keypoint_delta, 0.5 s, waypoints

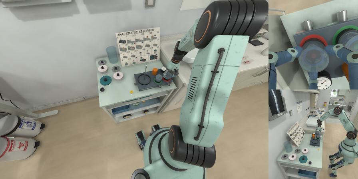R 293 593 505, 0 100 -1, -87 0 49, 49, tips 0 -31 146, 29 16 146, -28 17 146. Base. Head -20 59. Camera 681, 0 86 52, 100 0 0

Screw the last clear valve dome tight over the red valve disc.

R500499500433500481566501522t500530485i461478475m537479477 B500500500
